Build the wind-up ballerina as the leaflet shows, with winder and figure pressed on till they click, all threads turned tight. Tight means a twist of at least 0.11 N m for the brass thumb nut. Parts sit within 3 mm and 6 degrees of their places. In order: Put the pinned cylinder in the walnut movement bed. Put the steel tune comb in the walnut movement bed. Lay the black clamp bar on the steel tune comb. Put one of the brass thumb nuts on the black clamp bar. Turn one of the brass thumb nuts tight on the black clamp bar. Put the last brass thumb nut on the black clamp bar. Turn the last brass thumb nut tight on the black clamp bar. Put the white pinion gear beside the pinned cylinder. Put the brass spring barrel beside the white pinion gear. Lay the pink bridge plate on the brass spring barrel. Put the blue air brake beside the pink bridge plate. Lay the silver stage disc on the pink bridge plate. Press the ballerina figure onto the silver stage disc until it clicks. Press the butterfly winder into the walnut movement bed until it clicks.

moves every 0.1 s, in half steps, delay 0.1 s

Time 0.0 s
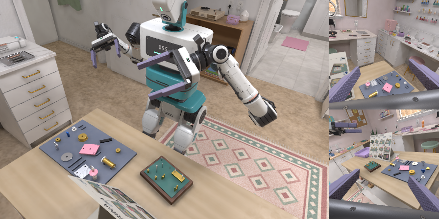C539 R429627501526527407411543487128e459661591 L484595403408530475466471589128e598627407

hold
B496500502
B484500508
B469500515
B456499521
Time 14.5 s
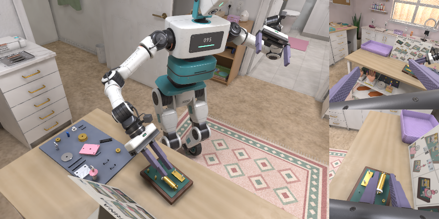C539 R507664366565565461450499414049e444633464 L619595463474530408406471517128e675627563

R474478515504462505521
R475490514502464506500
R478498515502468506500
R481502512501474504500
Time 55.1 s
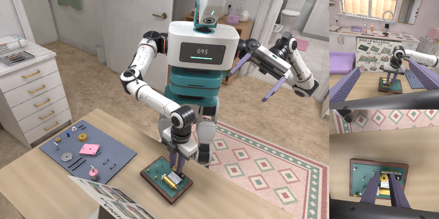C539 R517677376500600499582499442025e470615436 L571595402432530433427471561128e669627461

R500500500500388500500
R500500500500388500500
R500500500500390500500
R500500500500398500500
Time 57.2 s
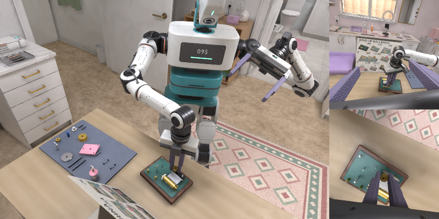C539 R517677376500600499585500447020e470615436 L571595402432530433427471561128e669627461

R498500501500610500500
R498500501500610500500
R498500501500612500500e501514504
R498500501500612500500
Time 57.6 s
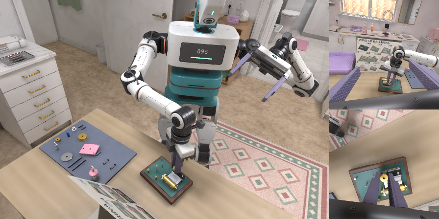C539 R517677376500600500519500402020e471617436 L571595402432530433427471561128e669627461

R498500501500610500500
R498500501500610500500
R498500501500612500500
R499500503499612498500
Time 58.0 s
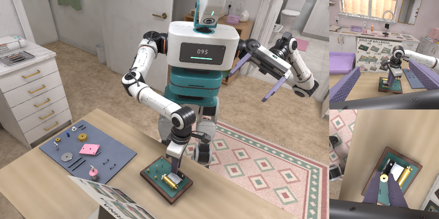C539 R517677376500600500440500420020e472618436 L571595402432530433427471561128e669627461

R499500503499610498500
R499500503502610499500e506518504
R499500503502612499500
R499500503502612499500
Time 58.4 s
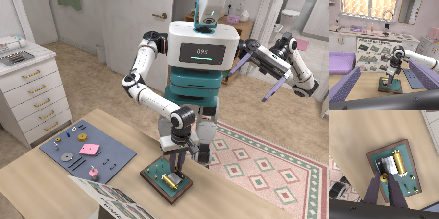C539 R517678376500600500402500480020e472621436 L571595402432530433427471561128e669627461

R499500503502610499500
R499500503502610499500
R501500502502612499500
R501500502500612500500
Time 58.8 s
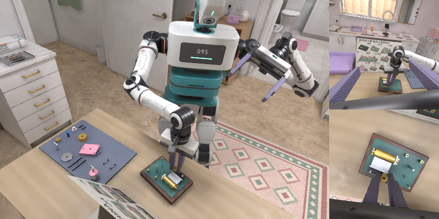C539 R517678376500600500420500559020e474623437 L571595402432530433427471561128e669627461

R501500502500610500500
R501500502500610500500
R501500502500610500500
R501500502500610500500e512518504
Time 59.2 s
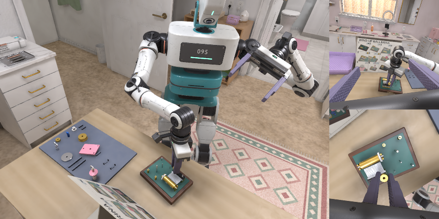C539 R517678376500600500500500600020e475626437 L571595402432530433427471561128e669627461

R501500502500604500510
R500500500500566500506
hold
hold
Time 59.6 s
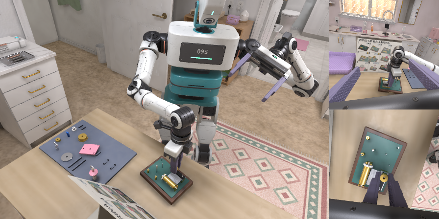C539 R517678376500600500557500582020e477628438 L571595402432530433427471561128e669627461

hold
R500500500499500498500
R500500500499492498500
R500502500500454500500
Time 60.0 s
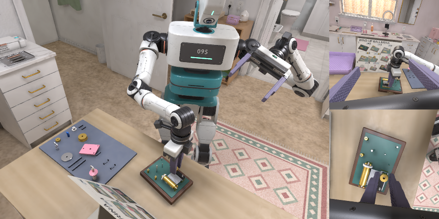C539 R517678376501600499556500583026e476629438 L571595402432530433427471561128e669627461

R500500500501412502500
R500500500500394500500
R500498500500390500500
R500500500500388500500
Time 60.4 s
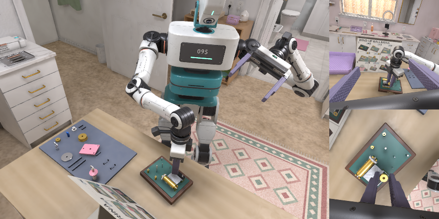C539 R517678376501600500496500600026e475625437 L571595402432530433427471561128e669627461

R500500500500388500500
R500500500499390498500
R500500500499390498500e496496500
R500500500500390500500
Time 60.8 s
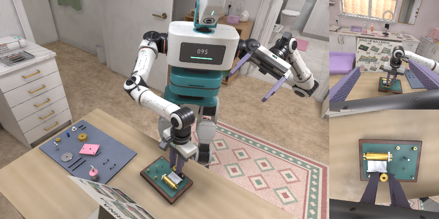C539 R517678377501600501423500564026e473623437 L571595402432530433427471561128e669627461

R500500500500388500500
R499498498498388501500
R498500501500390500500
R500500500500390500500
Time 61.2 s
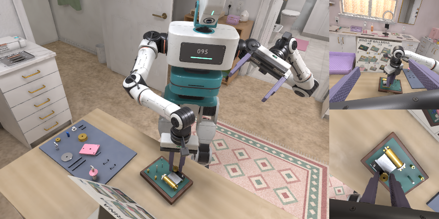C539 R517678376500600500400500496026e473621436 L571595402432530433427471561128e669627461

R500500500499390498500
R500500500500388500500
R500500500500388500500
R502500499500390500500
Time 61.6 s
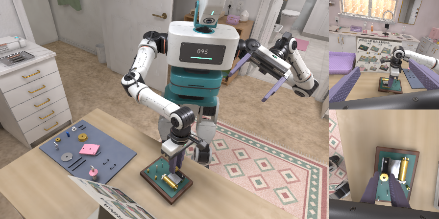C539 R517678376500600500444500417026e471618436 L571595402432530433427471561128e669627461

R500500500500390500500
R500500500500388500500e496498501
R499498498500388500500
R500500500500390500500
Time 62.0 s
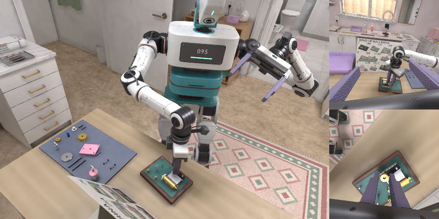C539 R517678376500600500523500403026e471617436 L571595402432530433427471561128e669627461

R500500500500390500500
R500500500500390500500
R500500500500390500500
R500500500500388500500
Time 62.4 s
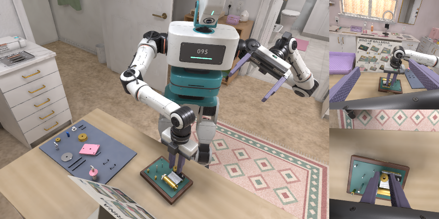C539 R517678376500600499587499451026e470615436 L571595402432530433427471561128e669627461

R500500500500388500500
R500500500500390500500
R500500500500398500500
R500500500500434500500
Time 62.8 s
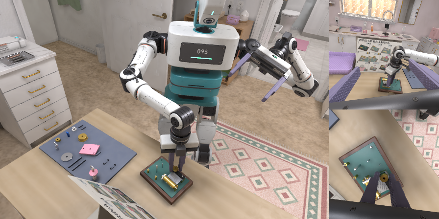C539 R517678376501600500595499531026e470613435 L571595402432530433427471561128e669627461

hold
hold
hold
R500500500500500500474
hold
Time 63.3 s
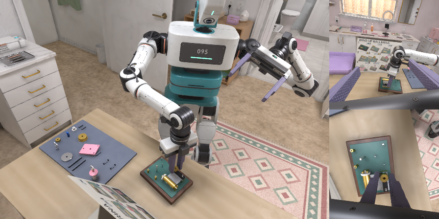C539 R517678376501600500587499549026e470613435 L571595402432530433427471561128e669627461

hold
hold
hold
hold
R500500500500526500500
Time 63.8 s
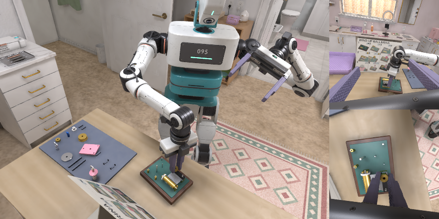C539 R517678376501600500587499549020e470613435 L571595402432530433427471561128e669627461

R500500500500570500500
R500500500500600500500e501512502
R500500500500608500500
R500500500500610500500
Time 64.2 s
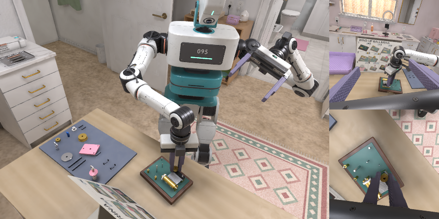C539 R517678376501600499600499497019e470614436 L571595402432530433427471561128e669627461

R500500500500612500500
R498500501500612500500
R498500501502612499500
R498500501502612499500
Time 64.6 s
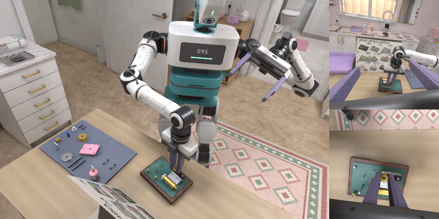C539 R517678376500600499565499424019e470615436 L571595402432530433427471561128e669627461

R498500501500610500500
R498500501501610502500e507514502
R498500501502612499500
R498500501502612499500
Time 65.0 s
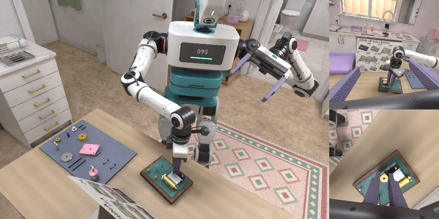C539 R517678376500600500477500403019e471618436 L571595402432530433427471561128e669627461

R498500501502612499500
R499500503501612502500
R499500503503610501500
R499500503502610499500
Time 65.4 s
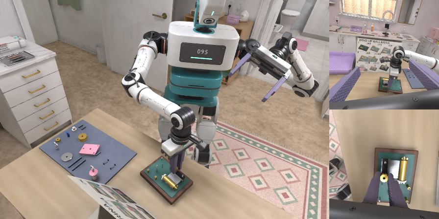C539 R517678376500600500413500452019e472619436 L571595402432530433427471561128e669627461

R499500503500612500500
R499500503500612500500
R499500503502610499500e508518503
R499500503502610499500
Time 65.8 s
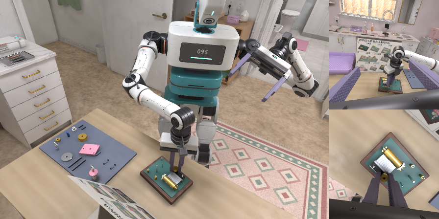C539 R517678376500600500403500522019e472621436 L571595402432530433427471561128e669627461

R501500502502612499500
R501500502500612500500
R501500502500610500500
R501500502500610500500
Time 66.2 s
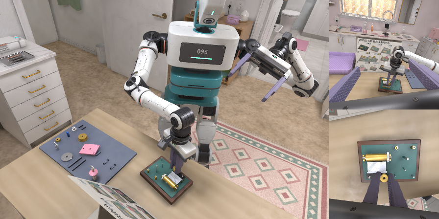C539 R517678376500600500451500587019e474624437 L571595402432530433427471561128e669627461

R501500502500612500500
R501500502500612500500
R501500502500610500500
R500500500499586498510
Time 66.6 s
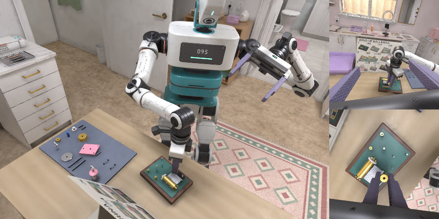C539 R517678376500600500532500595019e475627437 L571595402432530433427471561128e669627461

R500500500499542498506
hold
hold
R500502500500476500500
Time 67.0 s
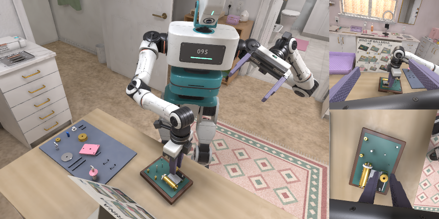C539 R517678376501600499558500582029e476628438 L571595402432530433427471561128e669627461

R500500500500434500500
R500500500500406500500e499492496
R500500500500396500500
R500500500500394500500
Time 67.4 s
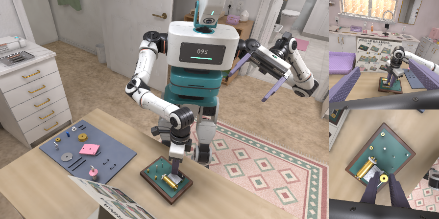C539 R517678377501600500500500600025e475626437 L571595402432530433427471561128e669627461

R500498500498394501500
R500500500498394501500
R500500500500394500500
R500500500500396500500
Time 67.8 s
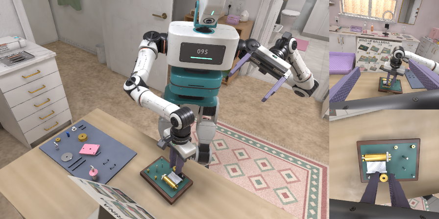C539 R517678377500600500428500570025e473623437 L571595402432530433427471561128e669627461

R500500500500396500500
R500500500500394500500
R500500500500394500500
R499498498500396500500
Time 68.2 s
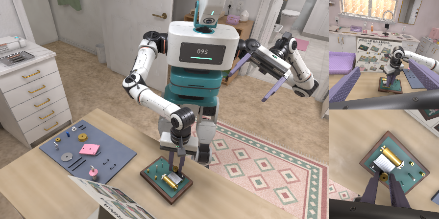C539 R517678377500600500400500498025e472620436 L571595402432530433427471561128e669627461

R500498500500396500500e499494498
R500500500500394500500
R500502500500394500500
R500500500500394500500
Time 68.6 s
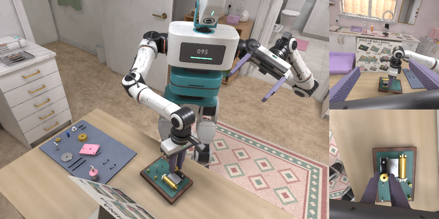C539 R517678376500600500431500428025e472619436 L571595402432530433427471561128e669627461

R500500500500394500500
R500500500500396500500
R500500500500396500500
R500498500500418500500
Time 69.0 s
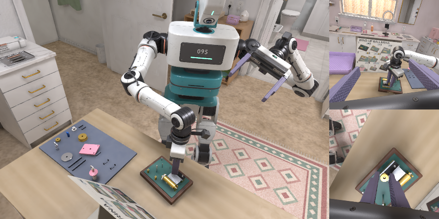C539 R517678376500600500502500400025e471617436 L571595402432530433427471561128e669627461

R500500500500460500500
hold
hold
hold
hold
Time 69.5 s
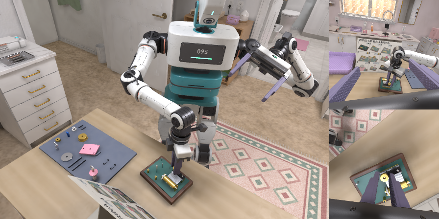C539 R517678376500600499520500402025e471616436 L571595402432530433427471561128e669627461

R502500499500500500475
hold
hold
hold
hold
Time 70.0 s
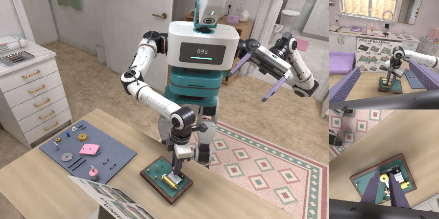C539 R517678376500600499520500402020e471616436 L571595402432530433427471561128e669627461

hold
R497500499500508500500
R499500498500542500500
R500500500500580500500e506510500
